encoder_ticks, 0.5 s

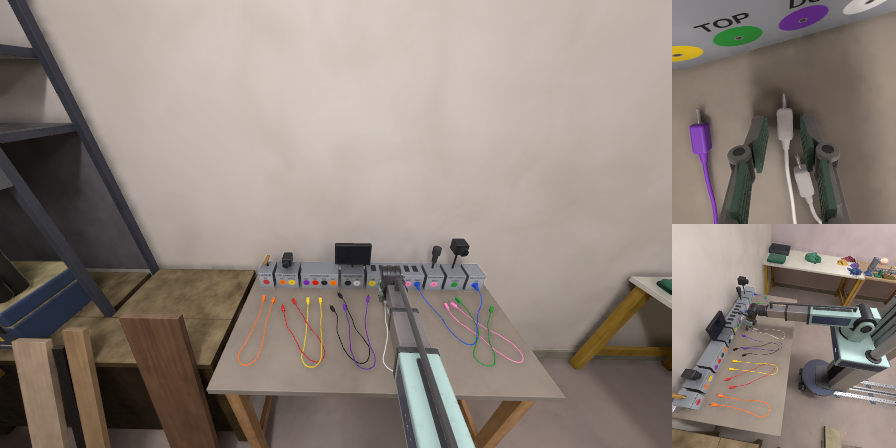R joints 2 82 118 99 -4 -64 11, 793 -39 860, 32 -7 -95, -21 -98 0, 30. Torso joints 677. Base. Camera 45 172 1691, 86 2 -50, 2 -100 0
2071,2983,118,99,2007,1325,2175,30,677,0,0,2048

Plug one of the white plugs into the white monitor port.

2071,2983,118,99,2008,1325,2173,0,677,0,0,2048
